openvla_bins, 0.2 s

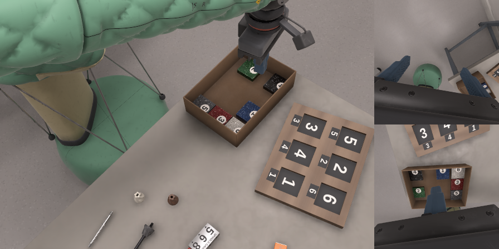R 150 -119 779, 11 52 85, -54 75 -39, 0. L 357 -472 851, 12 51 85, -7 86 -50, 110. Camera 1582, -12 -51 -85

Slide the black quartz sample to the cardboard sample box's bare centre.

153 116 152 130 136 141 0 128 128 128 128 128 128 255
